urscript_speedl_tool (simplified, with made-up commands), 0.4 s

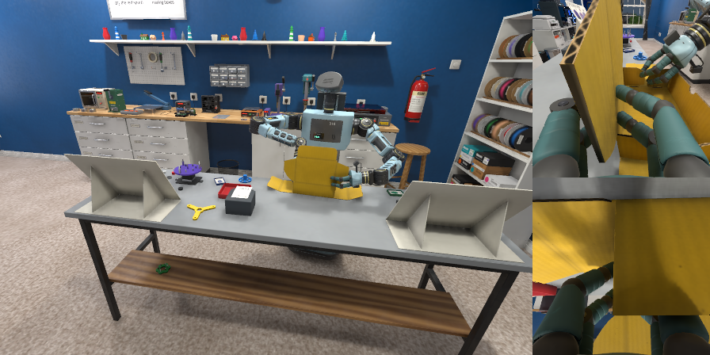R 169 595 1261, -17 73 -66, 97 0 -25, 0, tips 19 -7 130, 19 7 130, -19 8 131, -19 -6 131. L 341 533 1145, -96 19 19, 20 0 98, 0, tips 19 -1 128, 19 -14 129, -19 -13 129, -19 0 128. Base. Camera 637, 1 42 91, 100 -2 0

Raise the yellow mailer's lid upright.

right: speedl(in_tool([0.000, 0.000, 0.001, 0.00, 0.00, 0.00]), a=5)
right: rq_move(255)
right: set_thumb([0.000, 0.022, -0.015])
right: set_index([0.000, -0.033, -0.027])
right: set_middle([0.000, -0.034, -0.027])
right: set_ring([0.000, 0.036, -0.029])
left: speedl(in_tool([0.013, -0.007, -0.002, 0.00, 0.01, 0.01]), a=5)
left: rq_move(255)
left: set_thumb([-0.001, 0.037, 0.021])
left: set_index([0.000, -0.073, 0.040])
left: set_middle([-0.003, -0.071, 0.040])
left: set_ring([0.000, 0.057, 0.039])
set_base([0.000, 0.000, 0.000])
